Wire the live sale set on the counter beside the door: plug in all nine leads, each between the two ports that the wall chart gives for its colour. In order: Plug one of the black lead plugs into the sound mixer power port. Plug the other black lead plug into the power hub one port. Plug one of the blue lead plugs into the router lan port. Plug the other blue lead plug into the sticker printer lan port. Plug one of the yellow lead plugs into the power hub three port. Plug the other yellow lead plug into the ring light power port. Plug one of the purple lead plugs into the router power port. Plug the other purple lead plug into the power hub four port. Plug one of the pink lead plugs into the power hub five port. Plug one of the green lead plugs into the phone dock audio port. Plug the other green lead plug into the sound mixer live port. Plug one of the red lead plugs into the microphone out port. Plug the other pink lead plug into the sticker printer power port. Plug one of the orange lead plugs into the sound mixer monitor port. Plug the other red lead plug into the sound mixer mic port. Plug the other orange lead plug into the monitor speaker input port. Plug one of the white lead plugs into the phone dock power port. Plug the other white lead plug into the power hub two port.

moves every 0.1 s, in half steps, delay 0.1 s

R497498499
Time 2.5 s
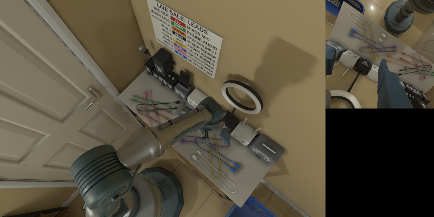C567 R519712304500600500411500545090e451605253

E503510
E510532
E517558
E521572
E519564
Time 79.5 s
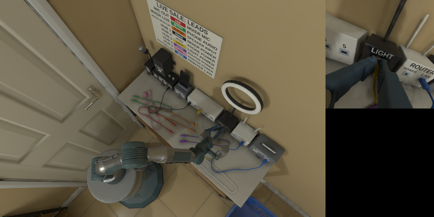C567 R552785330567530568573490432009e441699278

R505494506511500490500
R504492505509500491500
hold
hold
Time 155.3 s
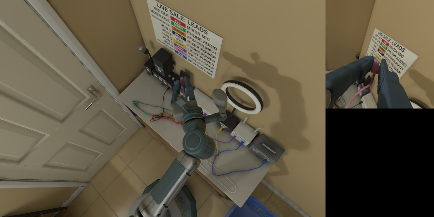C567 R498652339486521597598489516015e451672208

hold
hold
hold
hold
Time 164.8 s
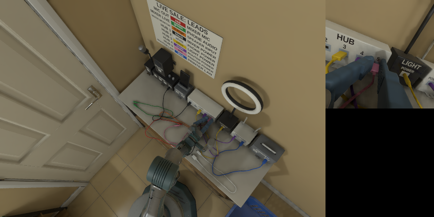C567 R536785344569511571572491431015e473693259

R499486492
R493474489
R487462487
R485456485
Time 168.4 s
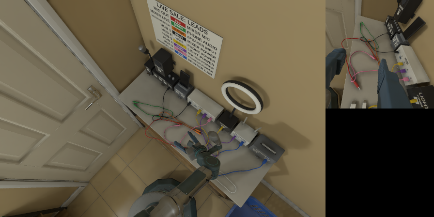C567 R499756314465559573587491549074e458673212

B508523500
B512535500
B513539500
R498498499 B511534501
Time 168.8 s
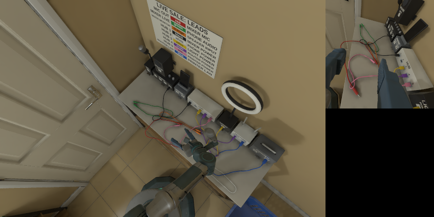C567 R493756320465559573587491549074e452673218

B506520501
hold
hold
hold
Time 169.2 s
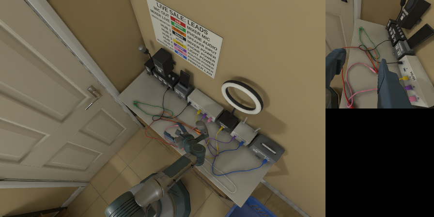C567 R485756327465559573587491549074e445673225

hold
hold
hold
R474488519504490501465
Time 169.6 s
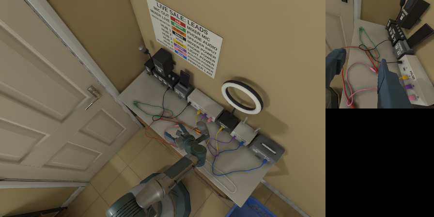C567 R486756327465559573587491549074e445673225

R447480543509480501500
R418492568508472506500
R400510580508466509500
R391524586506462511500
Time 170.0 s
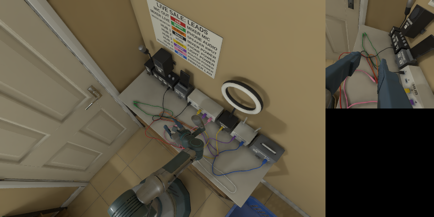C567 R477754335455555570581491558039e447674229

R390528585505462511500
R393532584505464512500
R395536583506466511500
R395540584507468510500
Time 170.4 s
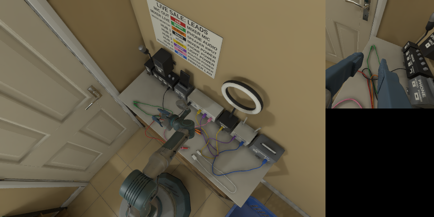C567 R454760353434549557563494578039e454679247

R396542583508470509500
R396546582507472510500
R400548581509474511500
R403550578512474510500
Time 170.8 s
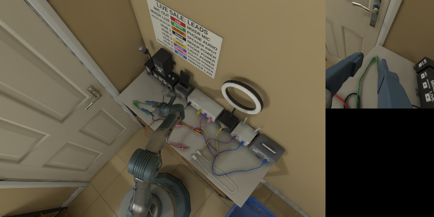C567 R433769370420543542544494590039e455690269

R411550572514476511500
R431546555510482510500
R455538535507490509500
R481520515
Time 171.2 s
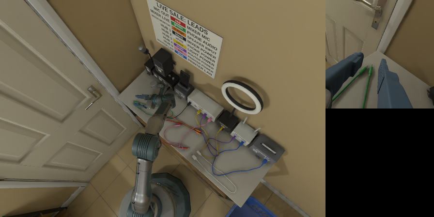C567 R415780385411535530528491595039e453706288

hold
R502496498
hold
R500500498500500500478
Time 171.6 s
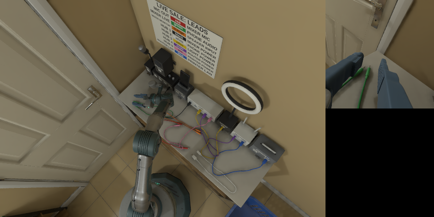C567 R412783388410532529527490596039e452709292

R498512492500496500500
R496524488500492500500
R496532486500490502500
R494532486502490502500
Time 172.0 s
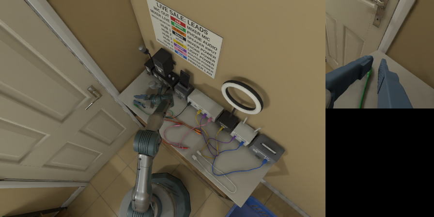C567 R411786387409532527525490596017e453711293

R495530490
R492526495
R490514499
R482512500
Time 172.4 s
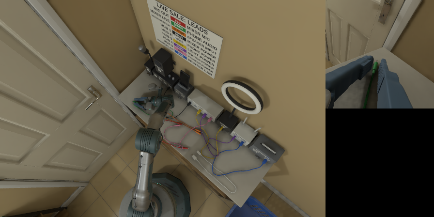C567 R410792385408531523520489597017e453715296

R482500502
R482500504
R485500505
R492502501500500500500
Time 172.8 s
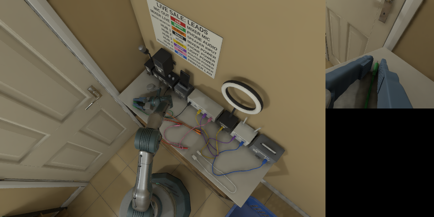C567 R407793386408531522520490597017e452716297

R496506500
R498510500500500500483
hold
hold
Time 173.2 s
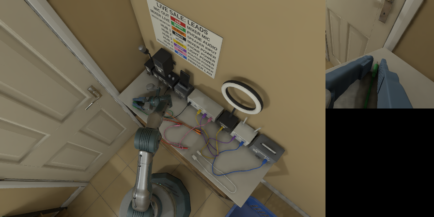C567 R407794386408531522520490598017e451717298

hold
hold
hold
hold
